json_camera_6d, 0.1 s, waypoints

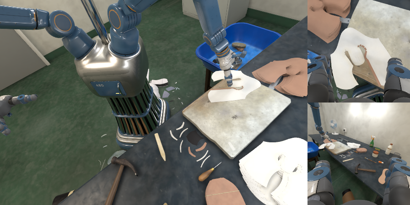R -486 34 580, 96 20 -18, -27 76 -59, 115, tips 0 -72 116, 15 70 117, -15 70 117. L 387 -151 797, 61 61 51, -44 79 -42, 115, tips 0 72 116, 15 -71 117, -15 -71 117. Camera 731, -20 -59 -78
{"right": {"position": [-0.486, 0.034, 0.580], "rotation": [-0.021, -0.619, -0.785, -0.267, 0.760, -0.593], "gripper": 0.115, "thumb": [0.000, -0.072, 0.116], "index": [0.015, 0.070, 0.117], "middle": [-0.015, 0.070, 0.117]}, "left": {"position": [0.387, -0.151, 0.797], "rotation": [0.662, -0.033, -0.749, -0.437, 0.795, -0.421], "gripper": 0.115, "thumb": [0.000, 0.072, 0.116], "index": [0.015, -0.071, 0.117], "middle": [-0.015, -0.071, 0.117]}}

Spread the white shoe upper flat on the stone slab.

{"right": {"position": [-0.486, 0.034, 0.580], "rotation": [-0.021, -0.620, -0.785, -0.266, 0.760, -0.593], "gripper": 0.115, "thumb": [0.000, -0.072, 0.116], "index": [0.015, 0.070, 0.117], "middle": [-0.015, 0.070, 0.117]}, "left": {"position": [0.401, -0.134, 0.812], "rotation": [0.655, -0.029, -0.755, -0.444, 0.794, -0.416], "gripper": 0.115, "thumb": [0.000, 0.072, 0.116], "index": [0.015, -0.071, 0.117], "middle": [-0.015, -0.071, 0.117]}}
